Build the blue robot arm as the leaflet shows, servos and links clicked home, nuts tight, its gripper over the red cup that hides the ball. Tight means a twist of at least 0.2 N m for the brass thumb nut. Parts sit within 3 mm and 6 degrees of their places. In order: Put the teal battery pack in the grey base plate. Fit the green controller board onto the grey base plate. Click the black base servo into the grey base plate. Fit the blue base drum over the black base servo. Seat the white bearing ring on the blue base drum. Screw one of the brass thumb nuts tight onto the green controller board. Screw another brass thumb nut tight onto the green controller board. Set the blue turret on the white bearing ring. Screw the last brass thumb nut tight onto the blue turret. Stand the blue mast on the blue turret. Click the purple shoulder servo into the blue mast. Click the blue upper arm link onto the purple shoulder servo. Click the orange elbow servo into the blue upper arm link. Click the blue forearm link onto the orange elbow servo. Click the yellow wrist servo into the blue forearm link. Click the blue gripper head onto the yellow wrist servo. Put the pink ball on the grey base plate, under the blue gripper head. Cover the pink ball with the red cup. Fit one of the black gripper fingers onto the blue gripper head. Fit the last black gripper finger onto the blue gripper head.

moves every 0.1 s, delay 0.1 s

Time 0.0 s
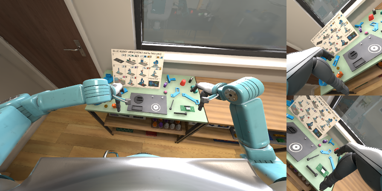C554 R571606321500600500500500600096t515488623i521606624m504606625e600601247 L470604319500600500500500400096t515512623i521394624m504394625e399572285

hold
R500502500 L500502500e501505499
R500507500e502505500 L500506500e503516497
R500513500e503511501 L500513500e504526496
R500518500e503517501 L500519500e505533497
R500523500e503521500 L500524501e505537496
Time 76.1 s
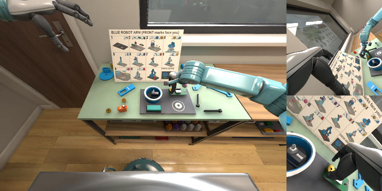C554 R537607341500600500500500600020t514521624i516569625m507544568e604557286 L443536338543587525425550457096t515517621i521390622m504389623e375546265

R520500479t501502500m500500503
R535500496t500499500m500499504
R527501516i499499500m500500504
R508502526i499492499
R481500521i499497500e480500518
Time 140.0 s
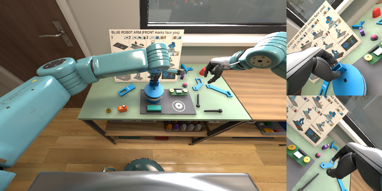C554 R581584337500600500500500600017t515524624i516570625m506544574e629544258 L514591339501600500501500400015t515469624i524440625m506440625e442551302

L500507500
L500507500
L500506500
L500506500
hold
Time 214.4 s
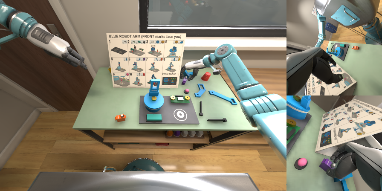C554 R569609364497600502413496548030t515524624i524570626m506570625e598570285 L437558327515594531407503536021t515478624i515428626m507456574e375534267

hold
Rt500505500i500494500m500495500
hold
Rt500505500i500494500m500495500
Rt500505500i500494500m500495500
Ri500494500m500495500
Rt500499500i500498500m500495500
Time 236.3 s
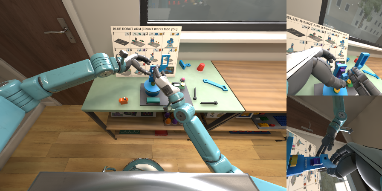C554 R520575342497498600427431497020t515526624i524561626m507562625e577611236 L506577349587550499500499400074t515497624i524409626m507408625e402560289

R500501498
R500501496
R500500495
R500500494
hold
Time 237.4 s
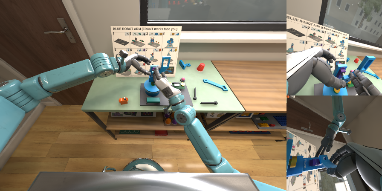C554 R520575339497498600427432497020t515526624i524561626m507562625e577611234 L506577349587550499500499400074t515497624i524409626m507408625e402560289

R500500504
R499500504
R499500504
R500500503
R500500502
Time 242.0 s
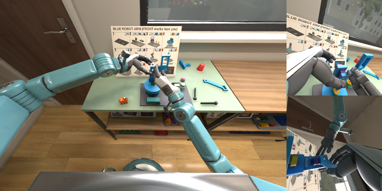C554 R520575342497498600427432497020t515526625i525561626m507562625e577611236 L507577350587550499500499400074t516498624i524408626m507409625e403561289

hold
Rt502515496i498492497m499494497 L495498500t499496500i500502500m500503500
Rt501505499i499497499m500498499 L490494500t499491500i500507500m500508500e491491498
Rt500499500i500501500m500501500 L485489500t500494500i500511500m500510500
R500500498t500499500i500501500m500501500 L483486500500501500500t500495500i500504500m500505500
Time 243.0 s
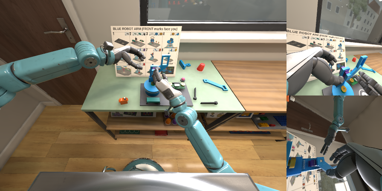C554 R520575333497499600427432497034t515520625i525569626m506570625e577611228 L496569348580559490478513403045t516482624i524422625m507423625e393546286

R514498481501501501500 L492502494513521509500i500498500e500508499
R522496486502501502500t500502500 L493506493512522509500e504521500
R536492491502502503500 L492509491512526508500
R548488495503503504500e541483491 L492510490513529506500
R554485498503503504500e545478493 L492511490513530505500
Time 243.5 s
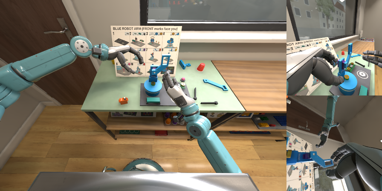C554 R536572326500495600430429497037t515521625i524573626m506573626e591606220 L491572343562574474438527427052t515486624i524420625m507419625e396553287

R555484501503503504500 L492512490512530504500
R552484501503502503500 L492513490512531502500
R548484501502502502500 L492514490511531501500
R544485502 L492514491511531500500
R539486502 L492513490512531500500
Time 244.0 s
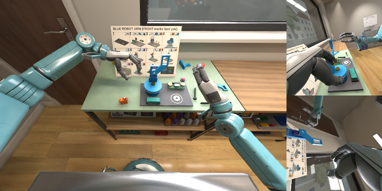C554 R562563327503492600433426496037t515521625i524573626m506573626e612592217 L486580337542582462409536477052t515486624i524420625m507419625e407558293

R534487502500501499500 L492512490512530500500
R531487501500500499500 L493511490512530499500e526492512
R527487501499499498500 L493511490513530499500e524488512
R525488501499499498500 L493509489513530500500e522487510
R522489500499499498500 L492508488513530501500e519490508
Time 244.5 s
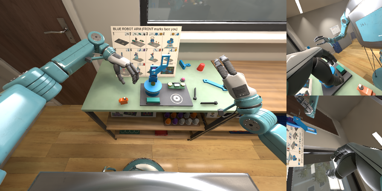C554 R578556328501493600431428496037t515521625i524573626m506573626e625576215 L481586332523590464414536536052t515486624i524420625m507419625e420555299

R519490500499499498500 L492507488514530501500e515492506
R517490500499499498500 L493506488514530501500e511493504
R516490500499499498500 L493506488514529501500e506493503
R514491499498499498500 L493507488514529501500e500489502
R514491498 L492509488514528501500e496487501
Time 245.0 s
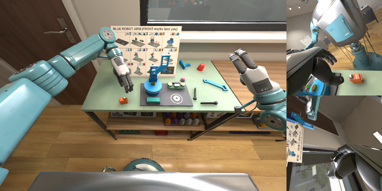C554 R587551328498496600428431496037t515521625i524573626m506573626e630564213 L476590326506598481447520582052t515486624i524420625m507419625e424551301

R514491498499500499500 L493513488513525501500e494488501
R514490498499499499500 L494517490510520501500e494492500
R513491498499499499500 L496522494506512501500e497500499
R511492498499500499500 L498522498503506500500e500506499
R507493498 L500518499
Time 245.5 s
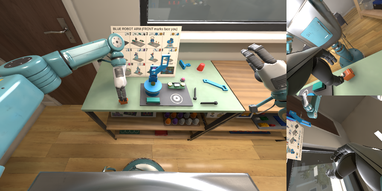C554 R594547327497498600427432496037t515521625i524573626m506573626e632558211 L474599322501600495475505597052t515486624i524420625m507419625e422549300

R504495499 L500512500
R502498500500500500500 L500505500
hold
hold
L501504502t500498500i500501500m500501500
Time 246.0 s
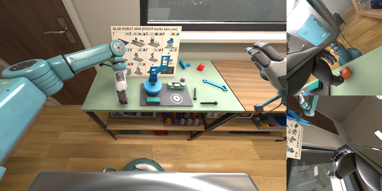C554 R595545326497498600427432497037t515521625i524573626m506573626e632557210 L474602322501600495475505597052t515486624i524420625m507419625e422550300

L501509503501500501500t500494500i500505500m500505500
L501513502
L500513501t500495500i500505500m500505500
L500510500t500496500i500505500m500505500
L500507500t500496500i500504500m500505500
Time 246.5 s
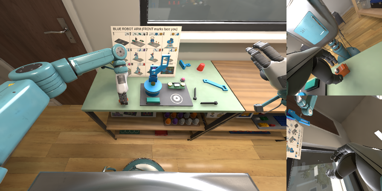C554 R595545326497498600427432497037t515521625i524573626m506573626e632557210 L474608323500600496475504597038t515480624i524427625m507426625e424553300

Lt500496500i500504500m500505500
Lt500496500i500504500m500505500
Lt500496500i500504500m500504500
Lt500496500i500504500m500505500
Lt500496500i500504500m500505500
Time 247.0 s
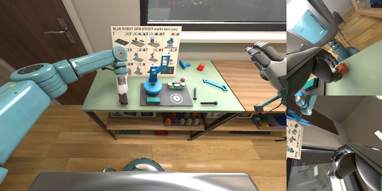C554 R595545326497498600427432497037t515521625i524573626m506573626e632557210 L474609323500600496475504597026t515474624i524433625m507433625e424553300

Lt500496500i500504500m500505500
Lt500495500i500505500m500505500
Lt500495500i500505500m500505500
Lt500501500i500505500m500499500
Lt500495498i500501499m500502499
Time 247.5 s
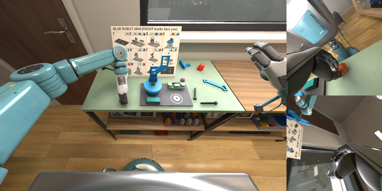C554 R595545326497498600427432497037t515521625i524573626m506573626e632557210 L474609323500600496475504597017t516471625i524439626m507439626e424553300

R500497500t500498500i500501500m500501500 Lt501486496i499504498m499505497
R503483501498501501500t500493500i500507500m500507500 L500498500t502479493i499507497m499509496
R507469502496502503500t500489500i500511500m500511500 L500494500t502479493i498510497m499510496
R510463503494503506500 L500491500
R512464504491504509500 L500490500
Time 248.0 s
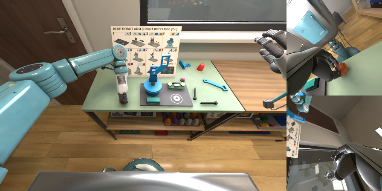C554 R598535327500503600430429502056t515512625i524583626m507583626e632556210 L474607323500600496475504597015t516469624i523439625m506439625e423552300

R518469508487506514500 L501486500
R522477510483508519500 L501482500501499499500t501480493
R517496511481507522500 L503483500503498498500
R508515512482505523500 L505486500504496498500e491490499
R497527516483502524500e494530522 L510488499508494496500
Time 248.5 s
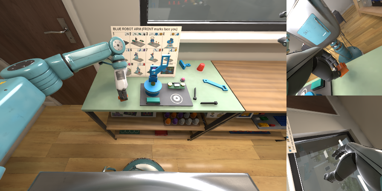C554 R606530332504534594459415533059t515510625i524584626m506584626e631562216 L475599323502600500472500596015t515469624i523439625m506439625e421549300

R488531519483500525500 L515489498512491494500
R478531520483499525500 L518491498516489493500
R469528521483497525500 L520490498518488491500
R459524522484494525500 L521491498519487490500
R451520522485491524500 L522490498519487489500
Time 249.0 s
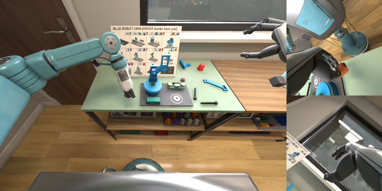C554 R591545343479558579495419558059t515510625i524584626m506584626e629570231 L485593323512594531452478585014t515469624i523439625m506439625e410546297

R445514520486490522500e489509542 L522490498518489489500
R442508518487488519500e484512545 L521491499517490489500
R440500513488487515500 L519492500516490489500
R439496509488486512500 L517492500515491488500
R438491504487485508500 L517491500515492488500
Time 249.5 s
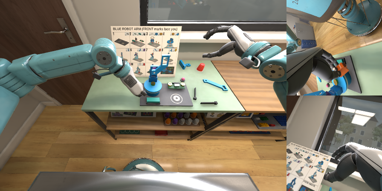C554 R560549350445563555504436577059t515510625i524584626m506584626e621574255 L496588324520577561432466565014t515468624i523439625m506439625e405547294

R438488501486485504500 L517491501514491488500
R439484497485485500500 L518490500515491487500
R440482494483485497500 L520489500516490486500
R445479493480487491500 L521487499517489485500
R452476492478489486500 L522486498517488484500
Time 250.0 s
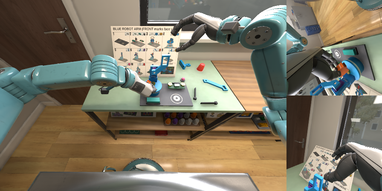C554 R528542347438576518481463591059t515510625i524584626m506584626e605564283 L507581325522551583414470542014t515468624i523439625m506439625e406555293

R463474493477493481500 L521485497518487484500
R474473494478497478500e458433535 L520484496517487484500
R485473498480501477500e459431524 L520483496517487485500
R493474501482504476500e459432514 L520483495517486486500
R501480503483507475500e464434503 L520484494516486488500
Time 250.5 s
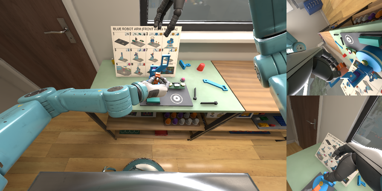C554 R516529344471594481473511596059t515510625i524584626m506584626e583530300 L517571324510518598402487513014t515468624i523439625m506439625e421575291

R507488505485509474500e467438495 L519483494515486488500e541524494
R511506505489511476500 L517483496514487489500
R513527504493512479500e489478495 L514485500513489491500e520509498
R511544501496508485500e507490495 L510490509509493495500t500481494e518504498
R508548497498504493500e517501497 L505494516
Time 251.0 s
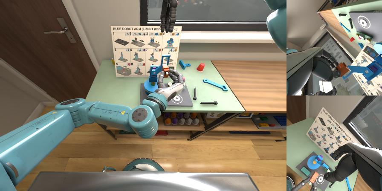C554 R523537345504593465500535593059t515510625i524584626m506584626e574511298 L524563324491495600400504491015t515469624i523439625m506439625e437583289

R503539495499502498500e517509500 L501498517501499500500
R501522495 L500498515
R500509496 L500499508
L500500503
L499501501
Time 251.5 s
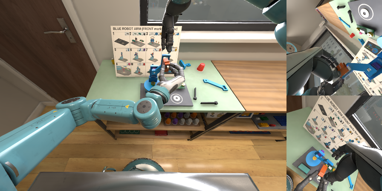C554 R524548343505593464502536593059t515510625i524584626m506584626e579514297 L525562330490494599401504491015t515469624i523439625m506439625e437581290

hold
hold
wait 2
L500500499
hold
hold
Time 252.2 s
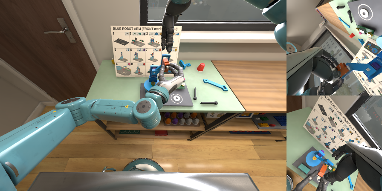C554 R524548343505593464502536593059t515510625i524584626m506584626e579514297 L524562330490495599401504491015t515469624i523439625m506439625e437581290

hold
L501501502500501500500
L502501504
L502501505500502500500
L502500505
L501500505
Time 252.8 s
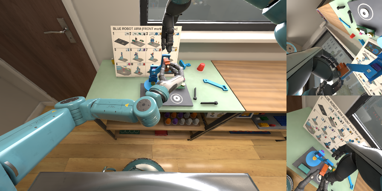C554 R524548343505593464502536593059t515510625i524584626m506584626e579514297 L525563331492495600400504493015t515469624i523439625m506439625e436581290

L501500504
L502501503
L503502502500501500500
L501502501499503500500
L498500502498505500500
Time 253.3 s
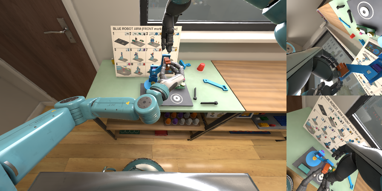C554 R524548343505593464502536593059t515510625i524584626m506584626e579514297 L526563333494495600400504495015t514469624i523439625m506439625e435580290

L497498504497506500500
L497498504497506500500
L497499503498505500500
L497499503498503500500
L499499502499502500500
